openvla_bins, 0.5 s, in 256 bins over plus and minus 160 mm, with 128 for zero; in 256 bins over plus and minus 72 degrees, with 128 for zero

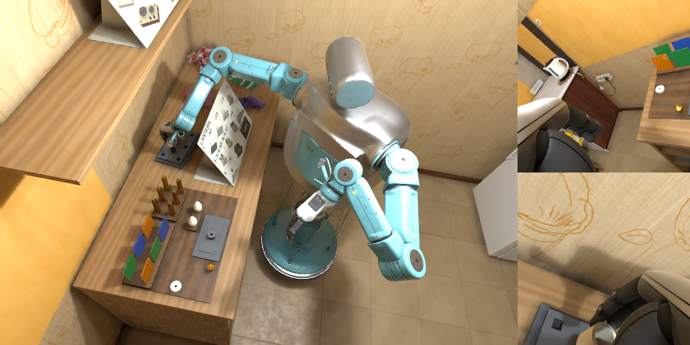R -396 -139 1463, -7 57 82, -78 -54 31, 24, tips 15 26 124, 24 65 125, 7 66 125. L 135 152 987, -7 57 82, 77 -49 41, 96, tips 15 12 123, 21 -106 124, 4 -106 125. Base. Camera 1271, 7 -57 -82

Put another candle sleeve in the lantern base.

122 131 161 127 135 139 25 128 128 128 128 128 128 128 128 128 128 128 128 128 128 128 255 128 128 128 128 128 128 128 128 128 128 128 128
